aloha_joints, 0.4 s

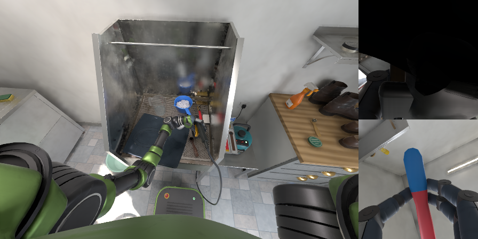R joints -78 -44 28 -50 -103 158, 159 -674 943, 61 -11 78, -24 92 32, 13, tips 0 -14 144, 12 17 146, -12 15 146. L joints -14 14 72 114 -74 107, 510 -128 995, -22 -95 -24, 39 -31 87, 0, tips 0 -5 141, 12 1 140, -12 -14 143. Torso joints 660. Base. Head 5 55. Camera 104 3 1655, 57 5 -82, 9 -100 0
[-0.247, 0.240, 1.264, 1.996, -1.286, 1.872, 0.00, 0.000, -0.005, 0.141, 0.012, 0.001, 0.140, -0.012, -0.014, 0.143, -1.365, -0.776, 0.483, -0.877, -1.800, 2.762, 0.10, 0.000, -0.014, 0.144, 0.012, 0.017, 0.146, -0.012, 0.015, 0.146, 0.660, 0.000, 0.000, 0.000, 0.086, 0.960]

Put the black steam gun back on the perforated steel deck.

[-0.246, 0.274, 1.288, 1.821, -1.321, 1.933, 0.00, 0.000, -0.015, 0.136, 0.012, 0.019, 0.126, -0.012, -0.001, 0.139, -1.365, -0.775, 0.481, -0.877, -1.800, 2.763, 0.00, 0.000, 0.003, 0.137, 0.012, -0.001, 0.139, -0.012, 0.001, 0.141, 0.660, 0.000, 0.000, 0.000, 0.084, 0.960]
